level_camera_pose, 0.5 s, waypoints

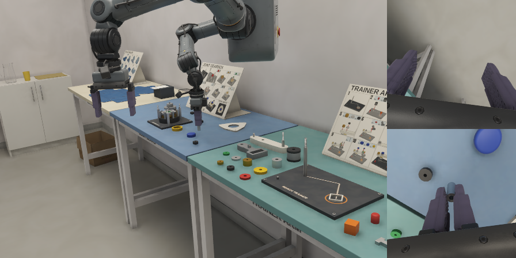R -13 511 1740, 0 100 0, 16 0 99, 13. L -253 279 1123, 0 100 0, -99 0 12, 94. Base. Camera 601, -2 30 95, 100 7 0
R497628685500600500516500599013 L437570531500600500401500512094 B500500500

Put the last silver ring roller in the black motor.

R475616725500600500523500597000
